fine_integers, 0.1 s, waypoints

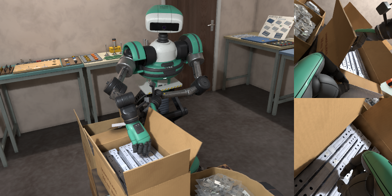R 636 -436 898, -24 -5 -97, 94 23 -24, 0, tips 16 44 120, 15 68 125, 6 44 73, -10 40 66, -22 41 58. L 447 -361 923, 15 -97 -21, -98 -18 11, 0, tips 14 -43 124, 17 -52 126, 7 -45 63, -10 -43 56, -22 -42 51. Base. Camera 1391 -742 1483, -83 38 -40, 44 90 -5
63566,-43606,89767,-18306,-23381,2757,0,1611,4379,12026,1534,6763,12503,640,4357,7331,-970,3970,6557,-2160,4060,5811,44655,-36058,92288,15405,-11732,11264,0,1442,-4329,12376,1653,-5193,12554,657,-4475,6291,-1036,-4278,5574,-2208,-4159,5075,0,0,0

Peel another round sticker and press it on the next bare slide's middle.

63584,-43677,89772,-18376,-23456,2622,0,1711,4572,12028,1631,6664,12503,632,4354,7240,-972,3988,6514,-2147,4060,5816,44635,-36132,92264,15510,-11646,11345,91,1741,-6829,11176,2172,-2475,11168,656,-4480,6286,-1069,-4225,5625,-2132,-4092,5242,11,-5,5
